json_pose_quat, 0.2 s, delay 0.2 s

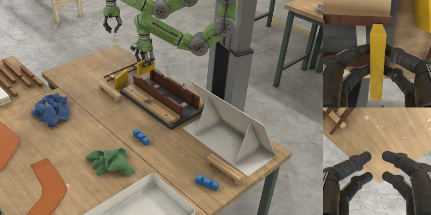R 444 -406 220, 0 0 -100, 91 -41 0, 15, tips 19 -16 147, 18 15 147, -18 16 147, -18 -16 147. L 392 -60 158, 0 0 -100, 27 -96 0, 12, tips 19 14 145, 18 -14 146, -18 -14 145, -18 14 145. Base. Camera 1128 1674 1273, -35 -72 -60, -90 43 1
{"right": {"position": [0.444, -0.406, 0.220], "rotation": [0.002, 0.839, 0.544, 0.000], "gripper": 0.015, "thumb": [0.019, -0.016, 0.147], "index": [0.018, 0.015, 0.147], "middle": [-0.018, 0.016, 0.147], "ring": [-0.018, -0.016, 0.147]}, "left": {"position": [0.392, -0.060, 0.158], "rotation": [0.001, -0.991, -0.137, 0.001], "gripper": 0.012, "thumb": [0.019, 0.014, 0.145], "index": [0.018, -0.014, 0.146], "middle": [-0.018, -0.014, 0.145], "ring": [-0.018, 0.014, 0.145]}, "base": [0.000, 0.000, 0.000]}

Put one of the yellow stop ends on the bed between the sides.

{"right": {"middle": [-0.018, 0.016, 0.146]}, "left": {"position": [0.391, -0.061, 0.151], "rotation": [-0.003, -0.990, -0.138, 0.000], "gripper": 0.000, "thumb": [0.019, -0.007, 0.135], "index": [0.018, 0.017, 0.128], "middle": [-0.018, 0.017, 0.128], "ring": [-0.018, -0.017, 0.128]}}
